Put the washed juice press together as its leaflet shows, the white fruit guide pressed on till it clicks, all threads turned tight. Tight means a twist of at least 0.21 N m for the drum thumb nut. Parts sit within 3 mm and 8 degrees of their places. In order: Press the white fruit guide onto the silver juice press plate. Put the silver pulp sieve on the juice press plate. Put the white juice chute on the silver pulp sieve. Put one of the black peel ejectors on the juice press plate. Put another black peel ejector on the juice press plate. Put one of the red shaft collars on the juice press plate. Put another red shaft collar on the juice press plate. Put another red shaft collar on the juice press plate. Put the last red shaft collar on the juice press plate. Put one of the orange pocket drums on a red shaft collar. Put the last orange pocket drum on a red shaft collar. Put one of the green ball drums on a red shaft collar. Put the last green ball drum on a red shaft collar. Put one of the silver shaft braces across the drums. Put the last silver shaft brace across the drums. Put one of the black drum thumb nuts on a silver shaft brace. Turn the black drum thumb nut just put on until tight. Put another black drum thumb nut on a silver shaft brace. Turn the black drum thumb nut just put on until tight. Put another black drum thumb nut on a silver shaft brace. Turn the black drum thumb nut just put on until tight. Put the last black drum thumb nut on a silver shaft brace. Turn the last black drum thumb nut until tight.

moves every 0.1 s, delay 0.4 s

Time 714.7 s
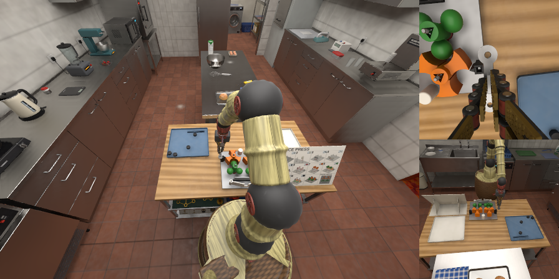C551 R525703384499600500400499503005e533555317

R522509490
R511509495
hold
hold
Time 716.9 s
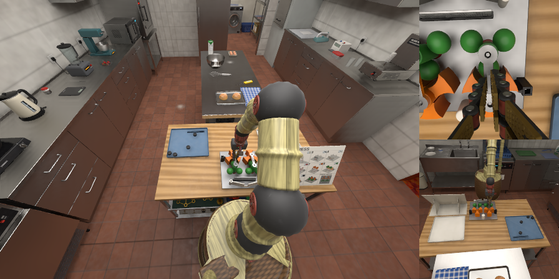C551 R547710375500600499400500498005e544554315

hold
R500499498500500500537
hold
hold
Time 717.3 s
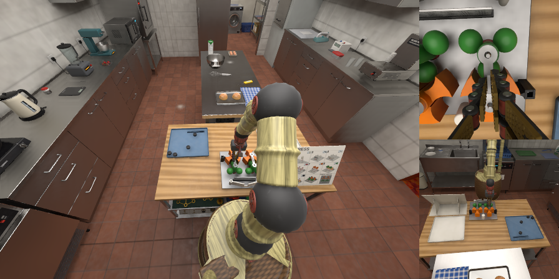C551 R547713375500600499400500498005e544556317

hold
hold
hold
hold
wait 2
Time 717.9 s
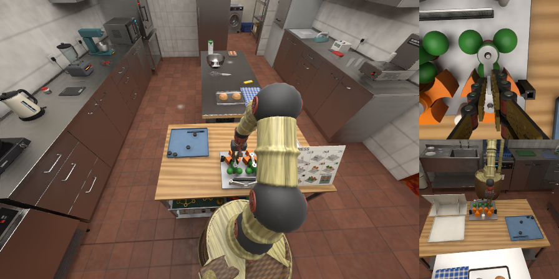C551 R547713374499600499400499498012e544556317

hold
R499491500
R497479500
R488470505500496500500
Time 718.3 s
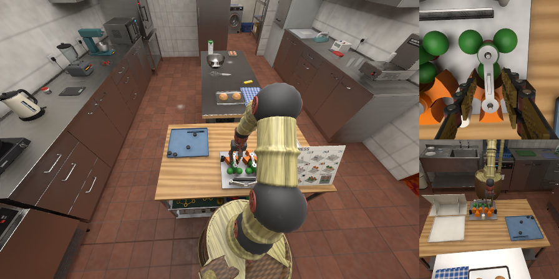C551 R547713374499600499400499498043e544556317

R473472511500490500500
R459480519500486500500
R450489524500484500500
R447495525500482500500
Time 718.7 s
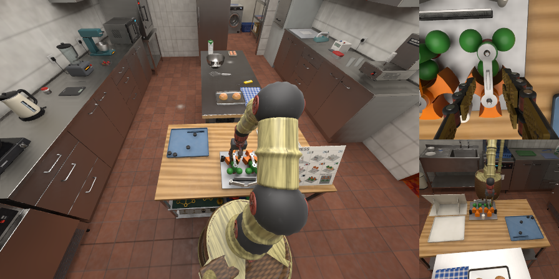C551 R547708375499600499400499498043e544555315

R447498525500481501500
R447499524500481501500
R447499524501481501500
R447499525501481501500
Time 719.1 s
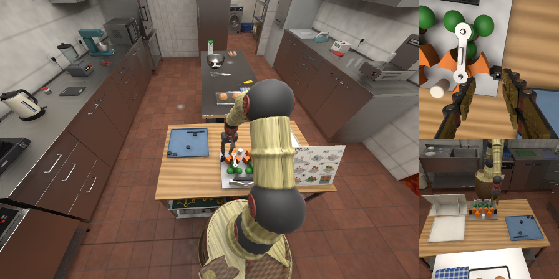C551 R530702383500600499402500479043e538553315

R447499525501481501500
R447500525500481501500
R447500525501482501500
R448500525501482501500
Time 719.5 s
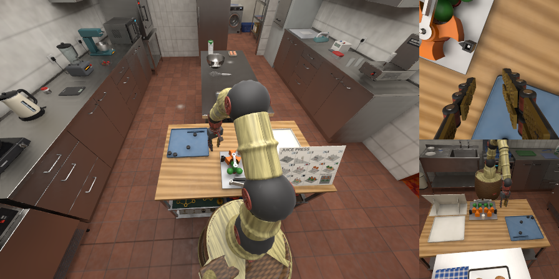C551 R509702393501600499411500453043e528557321

R448499525501481501500
R449501524501482501500
R451504524501483501500
R457510521501485501500
